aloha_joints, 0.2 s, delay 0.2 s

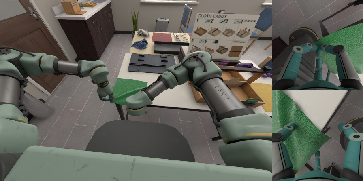R joints 89 1 -118 123 -162 102 102, 401 25 -20, 47 0 -88, -88 5 -47, 122, tips 0 -70 146, 59 34 147, -59 34 147. L joints 95 46 -111 123 -122 88 53, 408 208 21, 0 0 -100, 100 2 0, 1, tips 0 10 144, 5 -6 142, -8 1 142. Torso joints 353. Base. Head 5 52. Camera 101 8 530, 61 5 -79, 9 -100 0
[1.663, 0.797, -1.936, 2.139, -2.133, 1.530, 0.924, 0.01, 0.000, 0.010, 0.144, 0.005, -0.006, 0.142, -0.008, 0.001, 0.142, 1.555, 0.026, -2.065, 2.140, -2.825, 1.781, 1.775, 0.86, 0.000, -0.070, 0.146, 0.059, 0.034, 0.147, -0.059, 0.034, 0.147, 0.353, 0.000, 0.000, 0.000, 0.086, 0.908]

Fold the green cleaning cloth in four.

[1.663, 0.797, -1.936, 2.139, -2.133, 1.530, 0.924, 0.03, 0.000, -0.005, 0.135, -0.011, 0.007, 0.129, 0.012, 0.007, 0.130, 1.548, 0.031, -2.067, 2.127, -2.825, 1.770, 1.767, 0.92, 0.000, -0.074, 0.147, 0.063, 0.037, 0.147, -0.064, 0.036, 0.147, 0.353, 0.000, 0.000, 0.000, 0.086, 0.908]
